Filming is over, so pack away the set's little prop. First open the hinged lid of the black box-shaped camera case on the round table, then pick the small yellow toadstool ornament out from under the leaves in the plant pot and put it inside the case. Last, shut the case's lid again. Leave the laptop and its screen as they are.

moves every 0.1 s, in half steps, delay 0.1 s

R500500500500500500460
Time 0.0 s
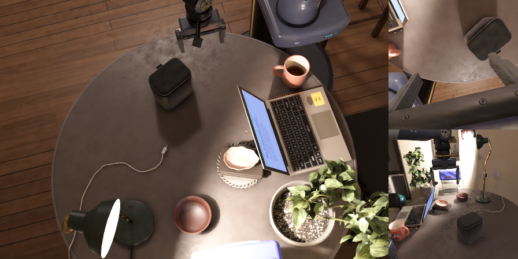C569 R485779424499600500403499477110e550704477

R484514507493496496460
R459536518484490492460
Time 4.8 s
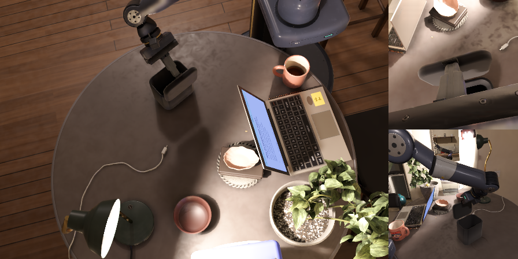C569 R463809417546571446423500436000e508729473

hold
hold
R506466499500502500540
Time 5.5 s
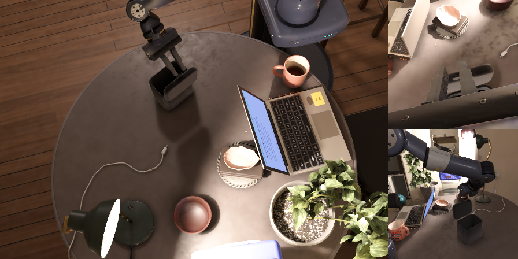C569 R468799412544571445422500438024e514724473

R576494433503508503500
R575500432502508501500
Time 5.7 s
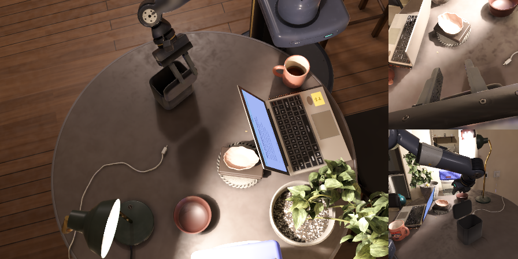C569 R474798407542572445421500439038e520720471

R575500432502508501500
R576500431504508501500
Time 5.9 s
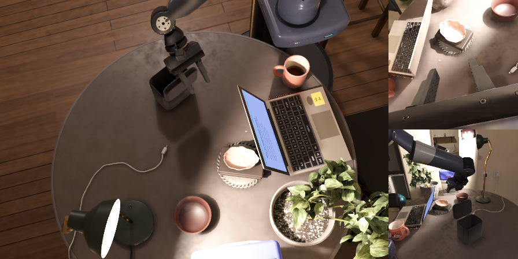C569 R482798399540573444419500442050e525717469

R575498432504508501500
R575498432502508501500
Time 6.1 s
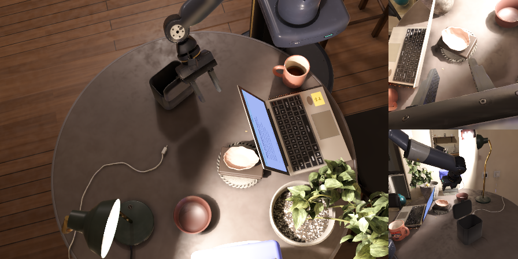C569 R493798389538574444417501445050e530715467

R575500432502508501500
R575500432503508503500
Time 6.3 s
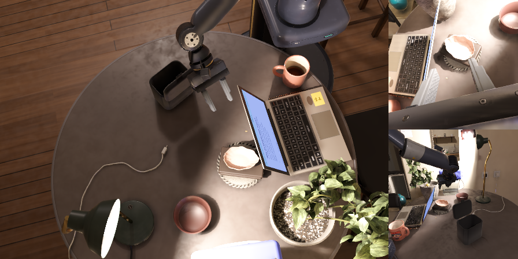C569 R501798382535575444415501448050e535713465

R575500432503508503500
R574500434502508501500
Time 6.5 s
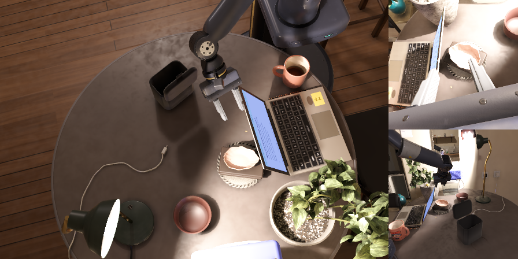C569 R509798374533576444413501450050e539712462

R574498434502508501500
R574498434502508501500
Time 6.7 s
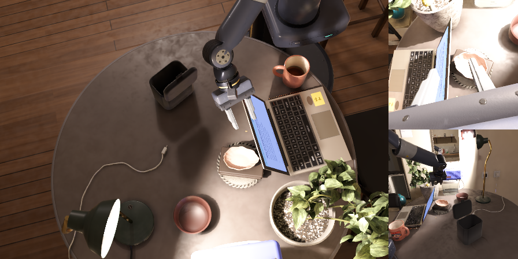C569 R517799366531576443412500453050e543712460

R575498432502508501500
R575500432503508503500
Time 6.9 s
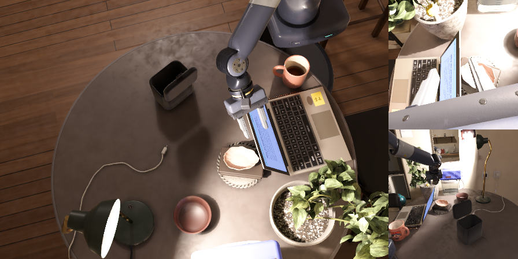C569 R526798359528577443410500456050e547712457

R572504432503508503500
R565520434502508501500
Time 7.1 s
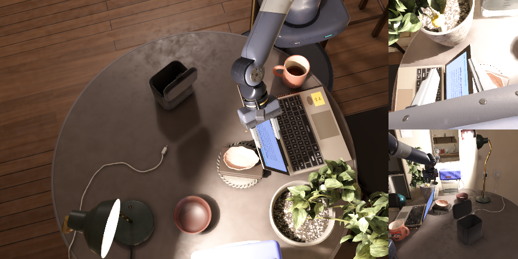C569 R534799351526578443409500459050e550713454

R557536438500506500500
R540546452
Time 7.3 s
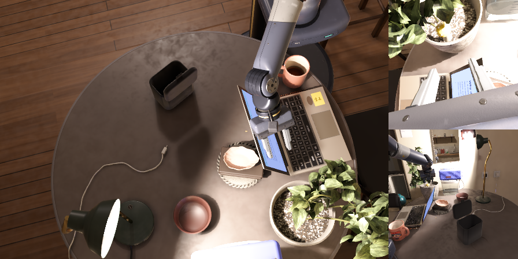C569 R541802344524579443408500461050e553715449

R521546468500502500500
R507528485
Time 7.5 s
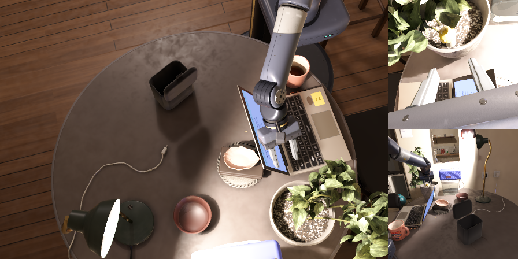C569 R545807339523579443408500462050e554718444

hold
hold
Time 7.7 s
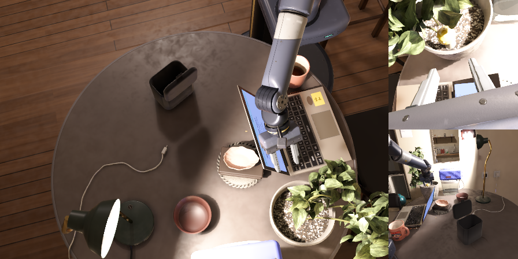C569 R546810337523579443407500462050e554720441

hold
hold
R499498504
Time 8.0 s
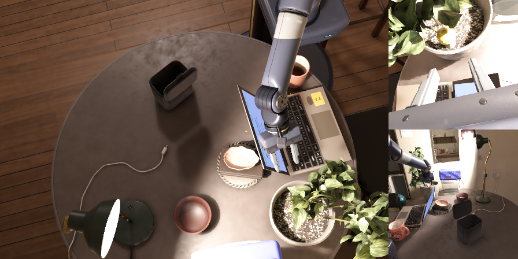C569 R546809337523579443407500462050e554720441

hold
R497498503
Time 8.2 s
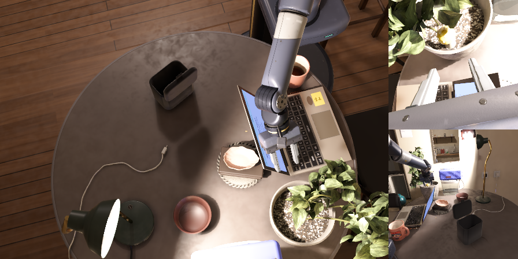C569 R545809338523579443407500462050e554720441

hold
hold
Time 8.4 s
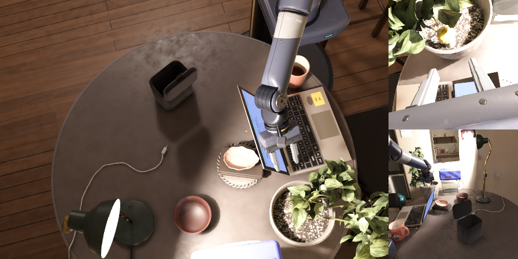C569 R545809338523579443407500462050e554719441

hold
R509508479
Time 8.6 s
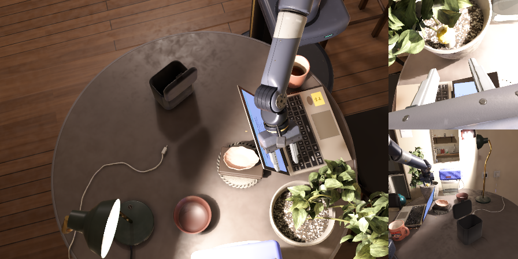C569 R545809338523579443407500462050e554719441

R519518456
R523524444
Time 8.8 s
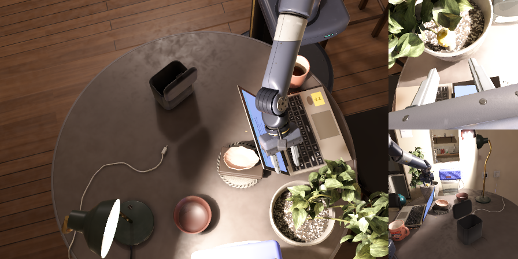C569 R546811334523579443407500462050e554721440

R521522447
R519520456
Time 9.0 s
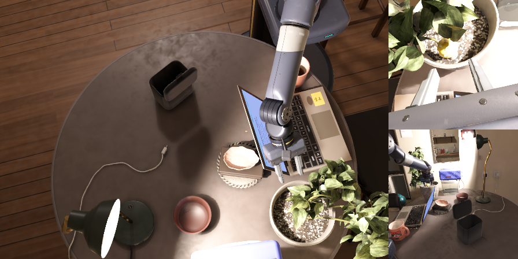C569 R548813330523579443407500462050e554725435

R515516466
R512514473
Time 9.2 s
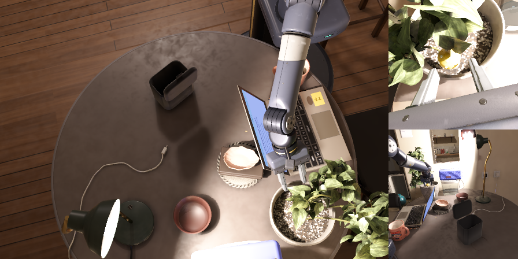C569 R551816324523579443407500462050e555728431

R512514476
R512514476
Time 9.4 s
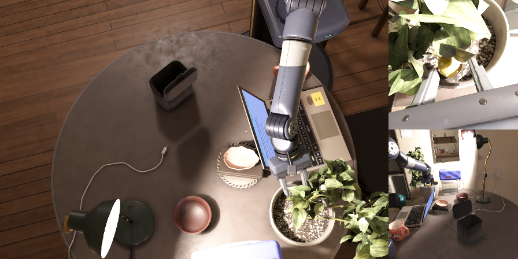C569 R552817321523579443407500462050e555731428

R511514478
R507508488
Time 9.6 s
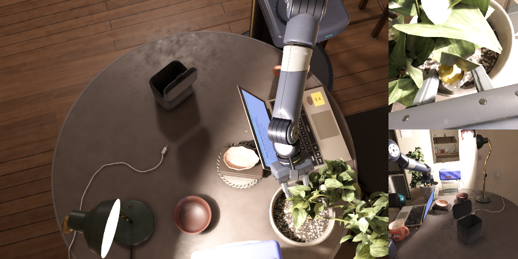C569 R553819318523579443407500462050e556733426

R501500498
hold
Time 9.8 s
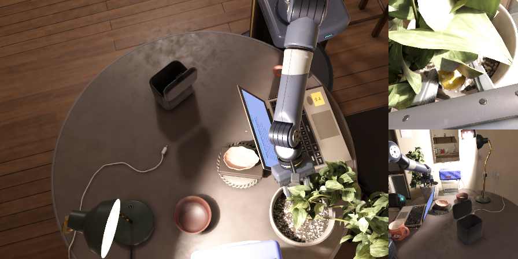C569 R554821316523579443407500462050e556735424

R499498502500500500493
hold
hold
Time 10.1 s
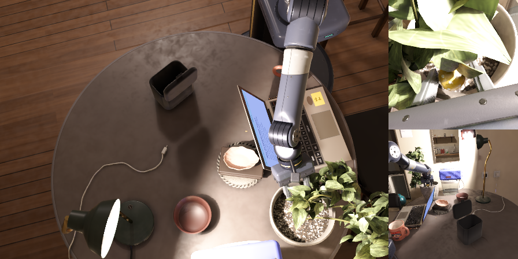C569 R554820316523579443407500462050e556735424

R500498503500500500493
hold
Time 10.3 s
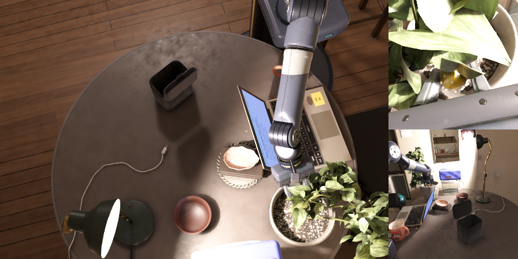C569 R554820316523579443407500462043e556735424

R500498503500500500493
hold
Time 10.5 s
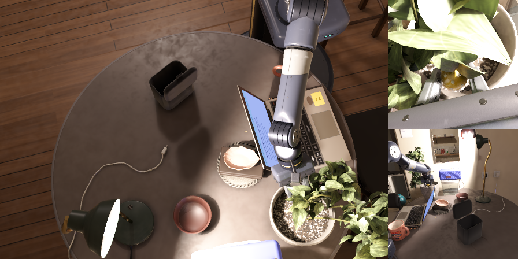C569 R554820316523579443407500462039e556735424

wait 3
R498476509
R496454515
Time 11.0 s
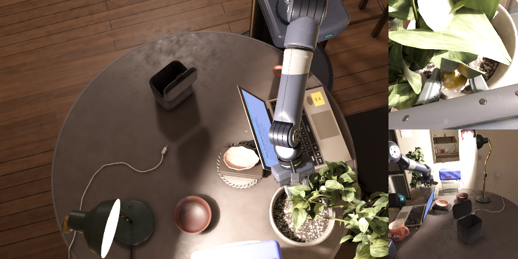C569 R554820316523579443407500462039e556735424

R494444516
R496444520
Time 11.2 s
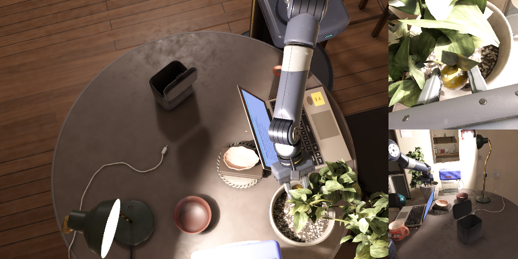C569 R553816318523579443407500462039e556733426

R489444535
R479444553
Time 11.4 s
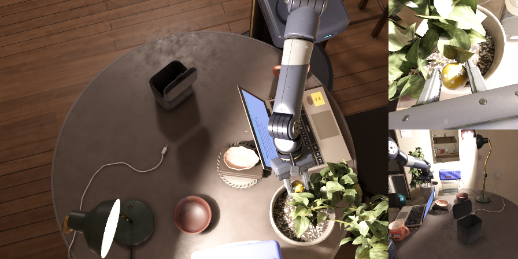C569 R553810319523579443407500462039e556729429

R471442569
R465446580
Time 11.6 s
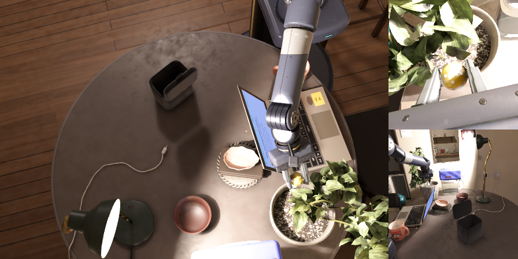C569 R551804325523579443407500462039e556724435

R452456585503498500500
R441468586504494501500
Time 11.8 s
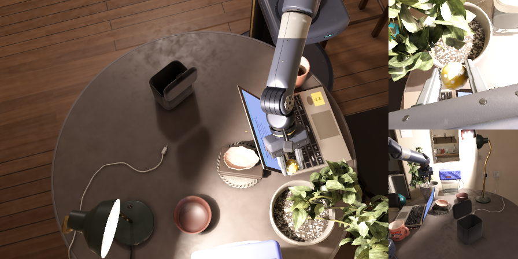C569 R547798333523579443407500462039e555718442

R432484581505492504500
R425494578505494504500
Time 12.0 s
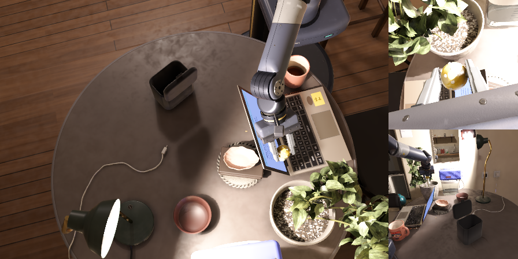C569 R540794343524579444408500460039e554714449

R422498578506494502500
R422498578507492504500
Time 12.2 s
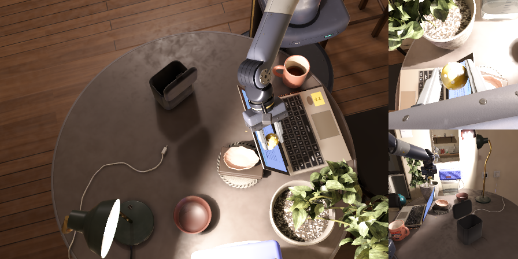C569 R532794351524581446409499458039e552712454

R422498575507492504500
R420500577506492505500
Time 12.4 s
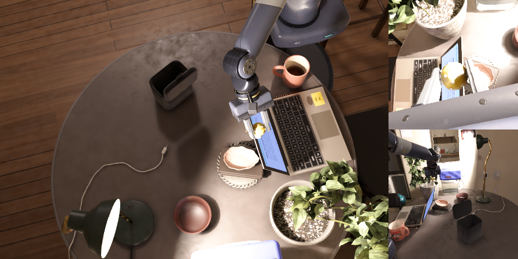C569 R526794358525582448410499456039e549711457

R423500577506492505500
R423498577506492502500
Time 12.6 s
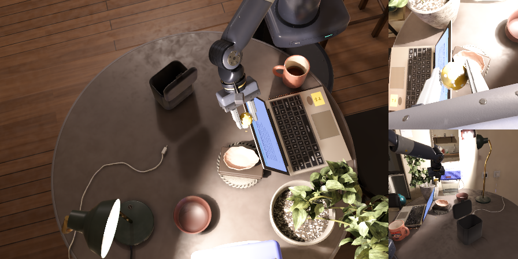C569 R515793368525584451412499453039e546711460

R420498577506492502500
R422498575506494505500
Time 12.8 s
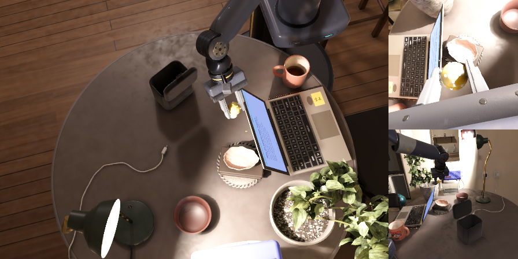C569 R506793377526585454413499450039e543711463

R424498575506494505500
R423498577506492502500
